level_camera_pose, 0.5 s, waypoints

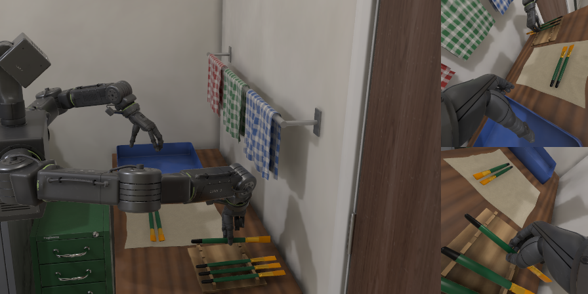R 38 717 1285, 4 96 -26, -13 26 96, 4, tips 12 30 104, 20 46 105, 5 46 105, -9 35 48, -18 34 44. L -246 599 1704, 0 100 0, -94 0 33, 81, tips 13 10 103, 18 -89 104, 3 -90 105, -11 -90 102, -24 -88 86. Base. Camera 781, 1 33 94, 100 -2 0
R510679571504596474487526596004t500500500i500500500m500500500r500500500l500500500 L439650676500600500406500533081t500500500i500500500m500500500r500500500l500500500 B500500500

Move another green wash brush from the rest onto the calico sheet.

R489676589494599485538516591000t500508498i500498499m500496498
